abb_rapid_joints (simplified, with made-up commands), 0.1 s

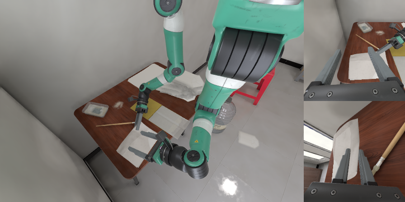R joints 18 -18 72 -106 65 -67, 210 -44 738, 44 77 -45, 35 -61 -71, 20. L joints 51 -28 128 -115 104 -85, 222 133 932, 58 -68 -44, -76 -65 0, 69. Torso joints 318. Base. Camera 225 391 1456, -17 -64 -75, -96 28 -2
T_ROB_R: MoveAbsJ [17.8,-18.0,71.6,-106.4,65.4,-67.3], v10, fine, tool0;
T_ROB_R: g_MoveTo 19.8;
T_ROB_L: MoveAbsJ [50.9,-27.5,128.1,-114.7,103.8,-84.6], v10, fine, tool0;
T_ROB_L: g_MoveTo 68.7;
Set_torso [317.5];
Set_base [0.0,0.0,0.0];

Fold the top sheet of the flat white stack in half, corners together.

T_ROB_R: MoveAbsJ [25.6,-18.2,77.0,-112.7,72.1,-65.2], v400, fine, tool0;
T_ROB_L: MoveAbsJ [50.9,-27.6,128.1,-114.7,103.8,-84.7], v10, fine, tool0;
